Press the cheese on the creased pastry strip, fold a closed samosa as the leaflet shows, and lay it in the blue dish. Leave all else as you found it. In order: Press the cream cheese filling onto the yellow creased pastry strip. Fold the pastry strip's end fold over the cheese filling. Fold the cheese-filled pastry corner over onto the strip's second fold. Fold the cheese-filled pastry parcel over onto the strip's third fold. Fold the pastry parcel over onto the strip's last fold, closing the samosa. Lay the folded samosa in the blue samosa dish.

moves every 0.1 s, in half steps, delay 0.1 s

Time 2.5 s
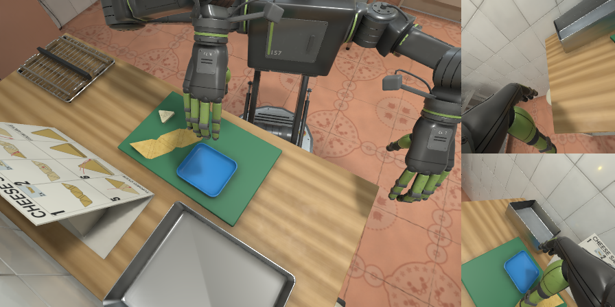C564 R490603328500600500481500402096t515488623i521606624m504606625r487607622l472604602e435585389 L586627302500600501518499598096t515512623i521394624m504394625r487393622l472396602e653614353

Li501500500r500516501l500505502
Li502500500m501500500r500543492l502529507
Lm502500500r502563465l506558492
Li502500500r503550448l507560464
Lr503524456l505535455
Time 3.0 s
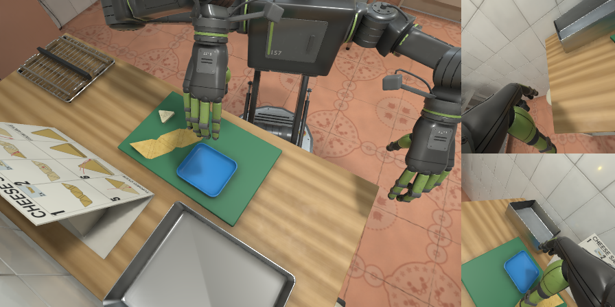C564 R490603328500600500481500402096t515488623i521606624m504606625r487607622l472604602e435585389 L586627302500600501518499598096t515512623i523395624m505394625r488436613l474425609e653614353

Lr501504478l501509465
hold
Lr500500496l500500494
hold
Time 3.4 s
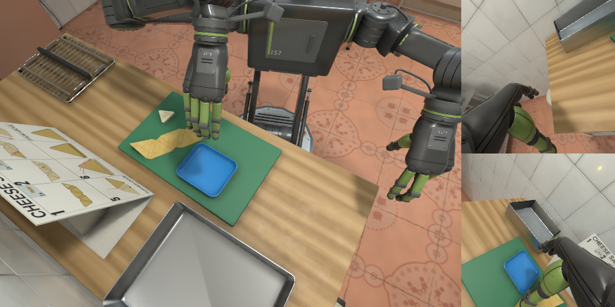C564 R490603328500600500481500402096t515488623i521606624m504606625r487607622l472604602e435585389 L586627302500600501518499598096t515512623i524395624m506394625r490460569l478461562e653614353

Ri501500500m501500500r500484501l500495502
Ri502500500r500456492l502471507
Rm502500500r502437465l506442492
Ri502500500r503451448l507441464
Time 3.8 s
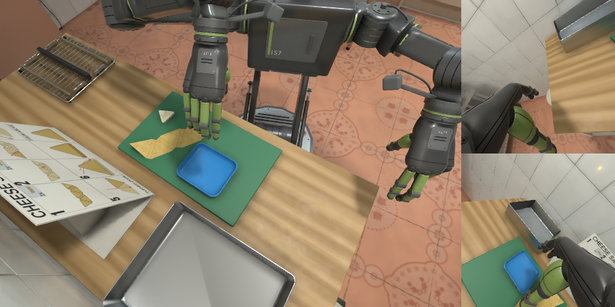C564 R490603328500600500481500402096t515488623i522605624m505606625r487589622l472596606e435585389 L586627302500600501518499598096t515512623i524395624m506394625r490460567l478461560e653614353

Rr503476456l505465455
Rr501496478l501492466
Rl500500485
Rt500503501i500496501m500496500r500501496l501500494 Lt500497501i500504501m500504500
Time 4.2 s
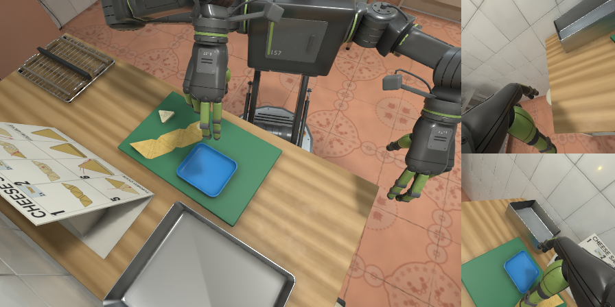C564 R490603328500600500481500402096t515488623i524605624m506606625r490539570l478539566e435585389 L586627302500600501518499598096t515512623i524395624m506394625r490460566l478461560e653614353

R495502505500494500500t500512501i500485501m500488500 Lt500488501i500515501m500512500
R486508510500484500500m500488500l500500499 Lm500512500
R475516518500470500500t500513500i500489500m500488500 Lt500487500i500511500m500512500
R463524526500458500500t500511500m500488500 Lt500489500i500510500m500512500
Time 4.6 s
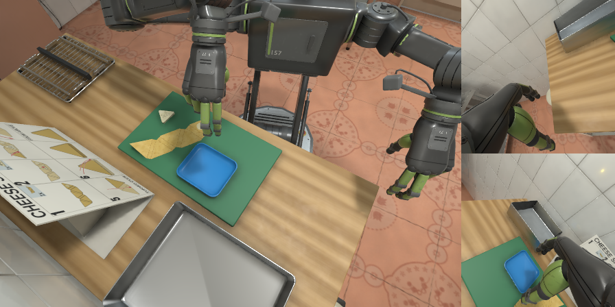C564 R489604329500600500487500401082t515497625i524592626m506597625r490540567l479539560e433587391 L586627302500600501518499598082t515503625i524408626m506404625r490460566l478461560e653614353

R457530529500450498500t500506500i500495500m500495500 Lt500487500i500512500m500512500
R454532531500448498500t500506500m500495500 Lt500486500i500511500m500512500
R457532529500446500500t500501500i500501500m501500500 Lt500488500i500511500m500512500
R457532529500446500500t500505500i499500500m500497500r500500498l500500499 Lt500490500i500512500m500512500
